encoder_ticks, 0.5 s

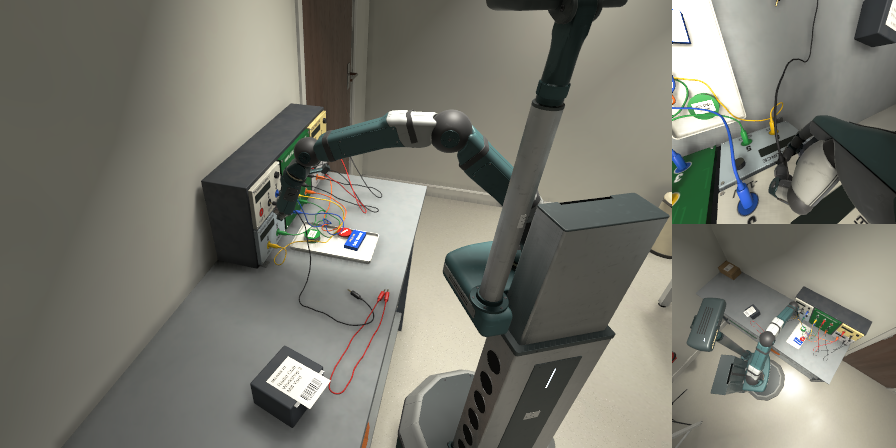R joints -65 41 70 40 -115, 390 629 181, 75 33 -57, -66 30 -69, 2, tips 18 34 107, 18 58 108, 7 45 62. Torso joints 620. Base. Camera -669 672 857, 80 -17 -58, -20 -98 0
1305,2513,2841,2507,741,2,18,34,107,18,58,108,7,45,62,620,0,0,2048

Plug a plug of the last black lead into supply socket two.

1306,2536,2801,2524,740,0,19,49,98,21,44,99,7,45,63,620,0,0,2048
